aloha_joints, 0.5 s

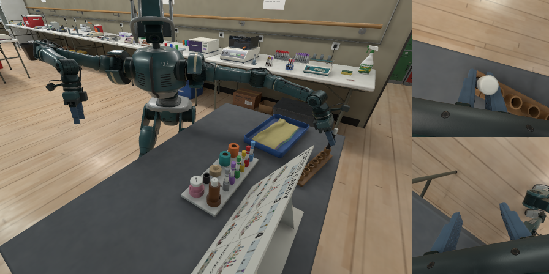R joints 127 57 -117 117 -79 80 -54, 428 -243 913, 18 0 -98, -92 -35 -17, 60. L joints 65 85 -68 41 78 -56 23, 344 859 824, 24 48 -84, 89 -45 -1, 14. Torso joints 255. Base. Camera 1152 364 1333, -84 -7 -55, -9 100 1
[1.127, 1.486, -1.182, 0.723, 1.369, -0.980, 0.399, 0.13, 2.217, 0.990, -2.045, 2.045, -1.377, 1.390, -0.950, 0.55, 0.255, 0.000, 0.000, 0.000]

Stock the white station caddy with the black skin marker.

[1.214, 1.493, -1.119, 0.734, 1.274, -1.085, 0.376, 0.11, 2.217, 0.990, -2.045, 2.045, -1.377, 1.390, -0.950, 0.55, 0.255, 0.000, 0.000, 0.000]
